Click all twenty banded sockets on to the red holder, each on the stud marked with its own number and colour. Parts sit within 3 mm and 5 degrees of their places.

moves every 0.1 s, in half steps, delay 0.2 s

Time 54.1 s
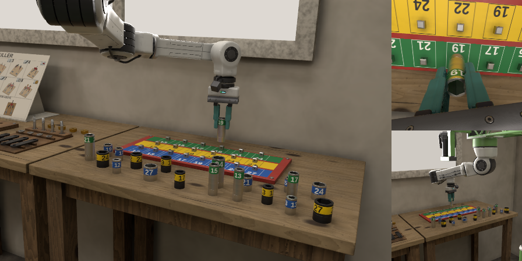C513 R525566551500600499401500517026e447500524

hold
hold
R498502499
R496506499
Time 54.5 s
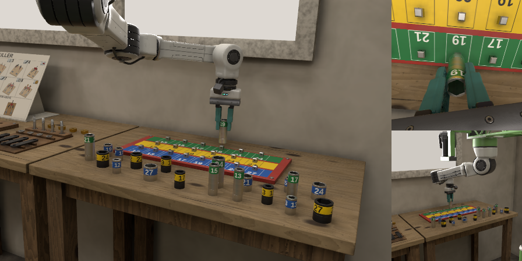C513 R525567552500600500401500517026e448500524

R496510499
R498512499
R500514500
R501514498
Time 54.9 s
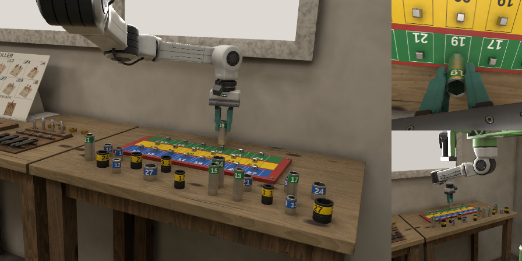C513 R525569552500600500401500517026e447502524

R501512498
R501514498
R500516500
R500514500
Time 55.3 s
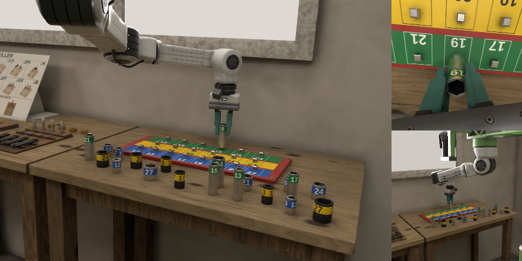C513 R525572552500600500401500517026e448503524

R501518498
R501520498
R499522497
R498526499
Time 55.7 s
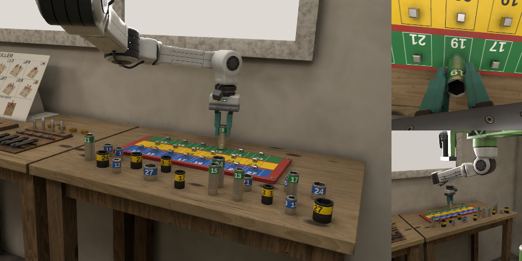C513 R525572552499600500401499517026e448503524

R498524499
R501524498e503508497
Re501504498
hold
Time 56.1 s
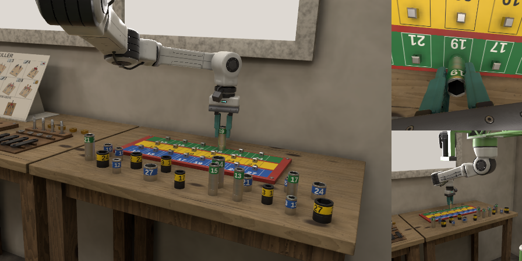C513 R525573552500600500401500517026e448504523

hold
hold
R500510500
R500496500
R501494498
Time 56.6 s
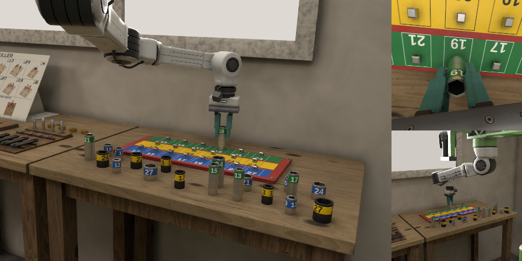C513 R525573552500600500401500517026e448503524

hold
R503492499
hold
R500498500
